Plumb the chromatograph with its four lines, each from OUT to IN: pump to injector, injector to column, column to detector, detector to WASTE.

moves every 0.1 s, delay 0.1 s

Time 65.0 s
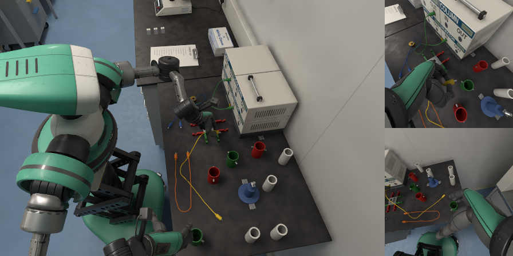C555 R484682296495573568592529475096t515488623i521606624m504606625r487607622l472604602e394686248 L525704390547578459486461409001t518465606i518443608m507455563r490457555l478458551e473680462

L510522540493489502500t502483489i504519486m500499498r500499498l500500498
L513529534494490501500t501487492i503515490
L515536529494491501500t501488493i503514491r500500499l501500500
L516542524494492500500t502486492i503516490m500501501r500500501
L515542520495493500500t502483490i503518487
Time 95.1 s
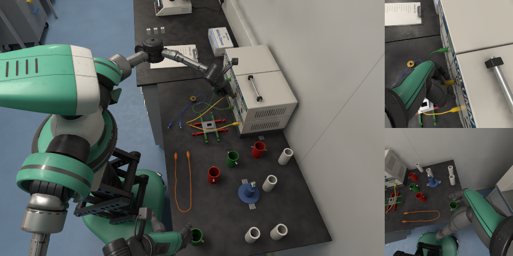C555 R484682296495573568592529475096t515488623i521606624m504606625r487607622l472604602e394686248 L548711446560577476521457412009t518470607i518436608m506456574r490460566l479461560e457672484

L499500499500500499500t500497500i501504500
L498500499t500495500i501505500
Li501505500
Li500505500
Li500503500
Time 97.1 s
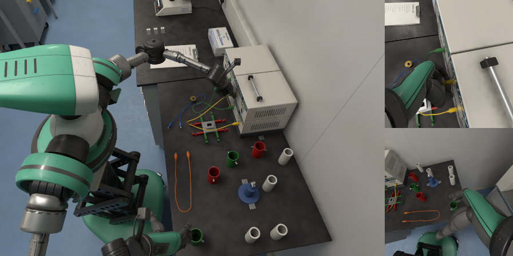C555 R483682296496573568592529475096t515488623i521606624m504606625r487607622l472604602e394686248 L551711447559577476521457412000t515463605i518441608m506456563r490459557l479459552e459673482

Lt507475482i507527478r499499499l500499499
hold
hold
L502499500
L498500499
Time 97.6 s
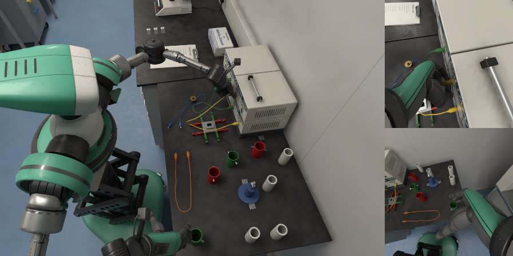C555 R483682296495573568592529475096t515488623i521606624m504606625r487607622l472604602e394686248 L551711447560576477521457412000t515463605i518441609m506455563r490458556l478458551e459673482

L497500499
hold
Lt505477484i506525481r500499499
Lt505475481i507527478
Lt504480487i505522485r500499500
L500499499t501492496i502508496r500500501
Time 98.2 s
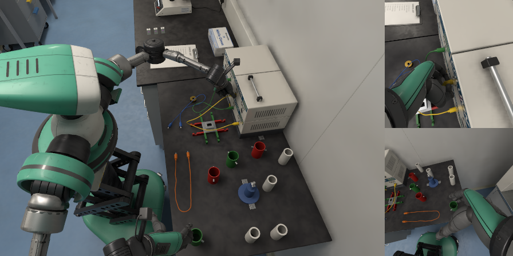C555 R484682296495573568592529475096t515488623i521606624m504606625r487607622l472604602e394686248 L551711446560576476521457412000t516464606i518442608m506455563r490457555l478458551e458673483

L500500499t500501500i500499500
Lr500501500
Lt500502500i499498500
Lt500503500i500498500
Lt500506501i499495499m500500502r500500501l500501501
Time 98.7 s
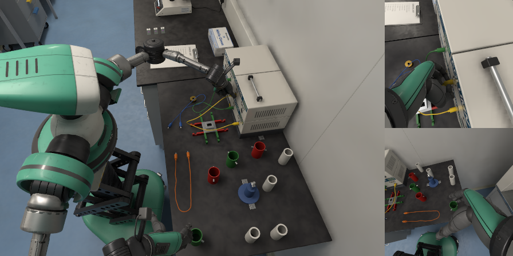C555 R484682296495573568592529475096t515488623i521606624m504606625r487607622l472604602e394686248 L550711446560576476521457412005t516466606i518439609m506455563r490458556l478458551e458673483

Li499495499m500501506r500501502l501503503
Lt501503500i500497499m500500506r500501506l500501504
L500498501t501502500i500498500m500500506r500501504l500501503
L499496501t501502500m500500505l501501505
L497493502m500501504r500500502
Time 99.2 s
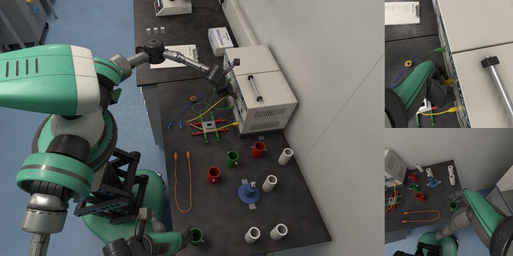C555 R484682296495573568592529475096t515488623i521606624m504606625r487607622l472604602e394686248 L551711446560576476521457412012t517472606i518434608m506456570r490459561l478460555e458673482

L493487503m500501503l501500504
L490481504499501500500r500500502l500500502
L486477503500504500500r500500502
L483477501500507499500r500500502
L482480499501510499500r500500502
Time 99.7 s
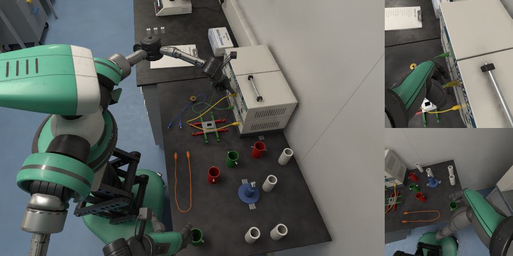C555 R484682296495573568592529475096t515488623i521606624m504606625r487607622l472604602e394686248 L545702447559576473516456412013t517473606i518433608m506457574r490459564l479461559e454670487

L481486497501514499500
L481490495501517499500
L482492495501518498500
L482492494501519498500
L482493495501519498500
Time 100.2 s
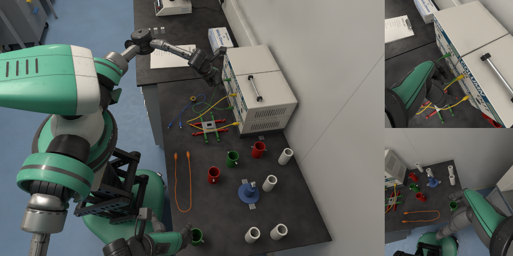C555 R484682296495573568592529475096t515488623i521606624m504606625r487607622l472604602e394686248 L536696445553575460492458410013t517473606i518433608m506457574r490459566l479461559e445667492

L482494495501519498500
L482493495501519498500
L483493494501519498500
L483493494501519498500
L483493494501519498500
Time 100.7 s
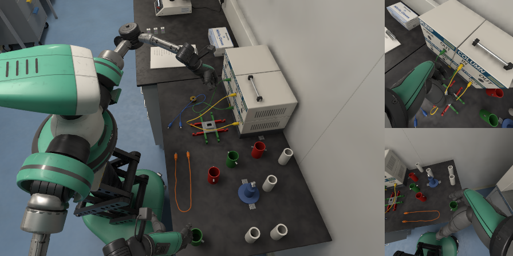C555 R484682296495573568592529475096t515488623i521606624m504606625r487607622l472604602e394686248 L525692441538574445457461418013t517473606i518433608m506457574r490459566l479461559e429663498

L482492495501519498500
L482492494501519498500
L483493494500518498500
L483493494499519498500
L483493494499519498500e480497502
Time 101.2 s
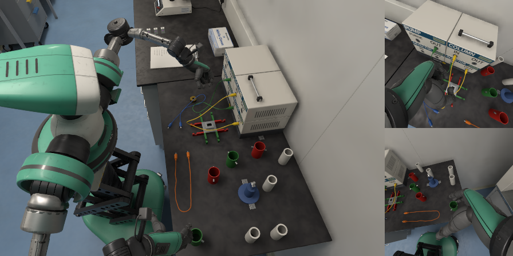C555 R484682296495573568592529475096t515488623i521606624m504606625r487607622l472604602e394686248 L516689438522574437433464435013t517473606i518433608m506457574r490459566l479461559e420659500

L483493494499519497500e483498500
L483493494499519497500e484499500
L483493494500519498500
L483492493500519498500
L483492493499519498500
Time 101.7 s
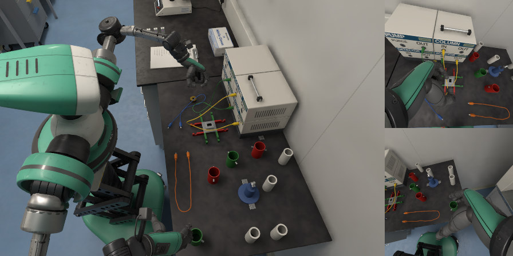C555 R484682296495573568592529475096t515488623i521606624m504606625r487607622l472604602e394686248 L507685435503573432414467461013t517473606i518433608m506457574r490459566l479461559e411658500

L483493494499519498500
L485494494499517498500
L487495495500514498500
L491496496500511499500
L494497498500507499500
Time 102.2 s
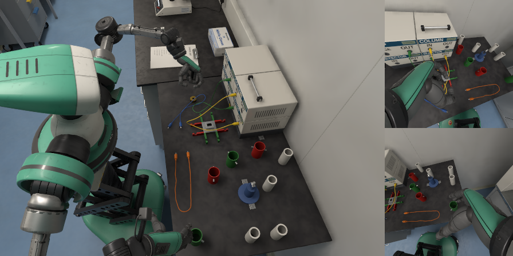C555 R484682296495573568592529475096t515488623i521606624m504606625r487607622l472604602e394686248 L498682432484573433405470490013t517473606i518433608m506457574r490459566l479461559e408658500

L497499499
L499500500500501500500
hold
L500500500
hold
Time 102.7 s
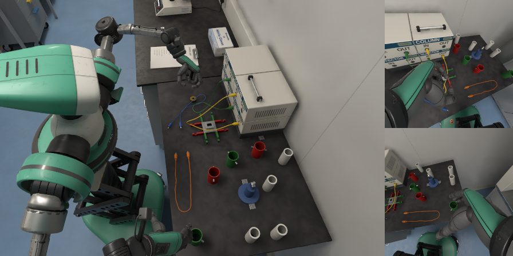C555 R484682296495573568592529475096t515488623i521606624m504606625r487607622l472604602e394686248 L497682431483573434405471493013t517473606i518433608m506457574r490459566l479461559e407658500

hold
B500502503
B498510512
B495520525
B493530538
B491538548
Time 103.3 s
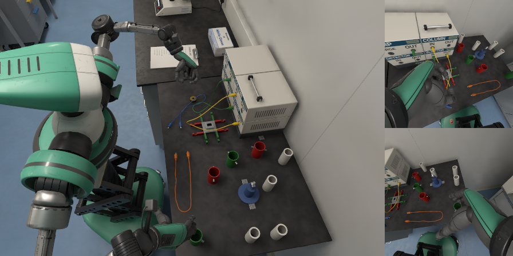C555 R487682304492573568593529479096t515488623i521606624m504606625r487607622l472604602e398686252 L494682440486573434405471488013t517473606i518433608m506457574r490459566l479461559e403658504

B489545555
B488548559
B488548560
B488545558
B489541552
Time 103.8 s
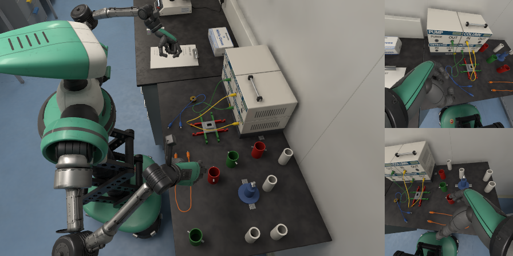C555 R494682350478573564596529499096t515488623i521606624m504606625r487607622l472604602e417686278 L473682485500573432409471469013t517473606i518433608m506457574r490459566l479461559e372658527

B492534543
B494526532
B497515520
B499508510
B502510513
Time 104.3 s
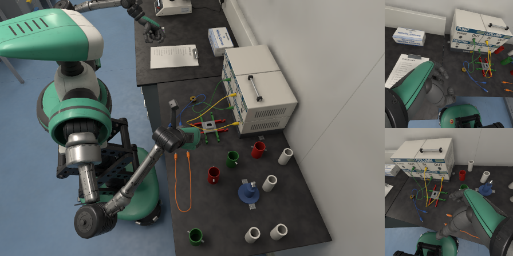C555 R493682377471574561595529510096t515488623i521606624m504606625r487607622l472604602e428686299 L456682508508573432414471458013t517473606i518433608m506457574r490459566l479461559e348658538

B504523528
B506537545
B506549558
B507556566
B507558570
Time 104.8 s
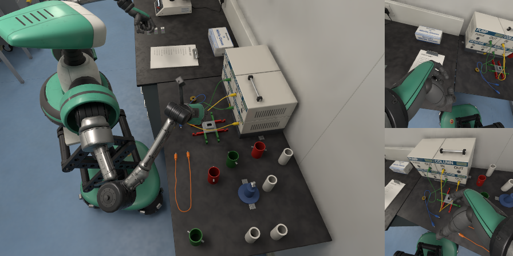C555 R496682409462573557593529524096t515488623i521606624m504606625r487607622l472604602e439687319 L440682534517573434421471447013t517473606i518433608m506457574r490459566l479461559e332658547

B507555568
B506548561
B505539549
B503527534
B502514516
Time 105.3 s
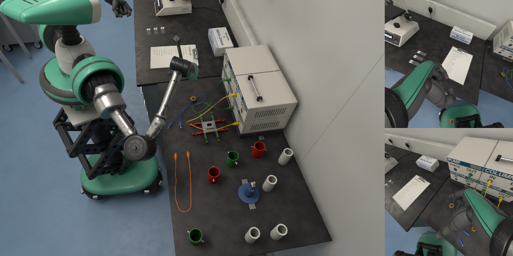C555 R488682460451574547585529543096t515488623i521606624m504606625r487607622l472604602e454686361 L408682569531573439434471431013t517473606i518433608m506457574r490459566l479461559e297658559

hold
hold
hold
hold
hold
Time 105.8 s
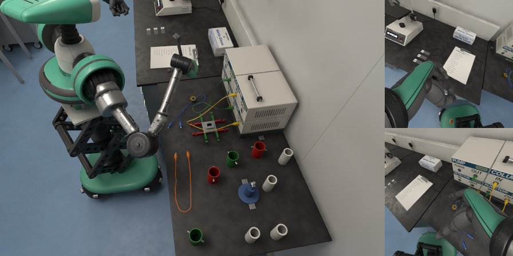C555 R488682462450573547585529544096t515488623i521606624m504606625r487607622l472604602e455686366 L406682570532573440435471430013t517473606i518433608m506457574r490459566l479461559e293658560

hold
hold
hold
hold
hold
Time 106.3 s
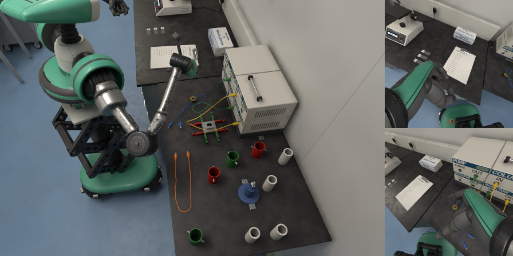C555 R488682462450573547585529544096t515488623i521606624m504606625r487607622l472604602e455686366 L405682571532573440435471430013t517473606i518433608m506457574r490459566l479461559e293658560

hold
Ri499500500m500487500r500495501
Ri496500500m500461491r500472499l501485506
Ri495500500m501444468r501440477l505454502
Ri496500500m502454454r502442452l507437477
